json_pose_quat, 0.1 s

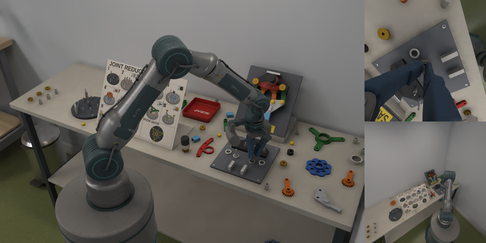R 516 -279 900, 0 0 -100, -84 55 0, 6. Base. Camera -491 -879 1911, 58 56 -59, 67 -75 -5
{"arm": {"position": [0.516, -0.279, 0.900], "rotation": [0.002, -0.475, 0.880, -0.001], "gripper": 0.006}, "base": [0.000, 0.000, 0.000]}

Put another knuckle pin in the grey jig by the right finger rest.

{"arm": {"position": [0.516, -0.279, 0.896], "rotation": [0.002, -0.474, 0.880, -0.001], "gripper": 0.000}}
